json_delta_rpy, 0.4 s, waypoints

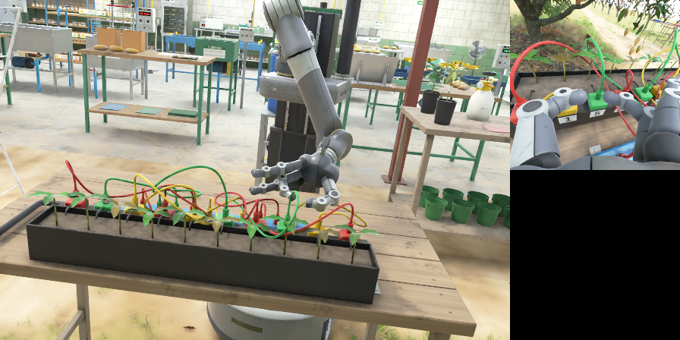R 706 271 154, 95 -1 -31, 3 -99 12, 25, tips 0 -25 158, 30 122 159, 0 23 160, -30 125 157. Base. Camera 1640 534 572, -87 -36 -34, -41 91 9

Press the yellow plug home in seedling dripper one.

{"arm": {"position": {"x": -7.4, "y": 16.2, "z": -35.5}, "rotation": {"roll": 0.1, "pitch": -0.1, "yaw": 0.1}, "grip": 0.17, "thumb": {"thumb_x": 0.0, "thumb_y": -0.3, "thumb_z": 0.2}, "index": {"index_x": 0.0, "index_y": 4.0, "index_z": -3.9}, "middle": {"middle_x": 0.0, "middle_y": 0.2, "middle_z": 0.1}, "ring": {"ring_x": 0.0, "ring_y": -0.7, "ring_z": 0.1}}}
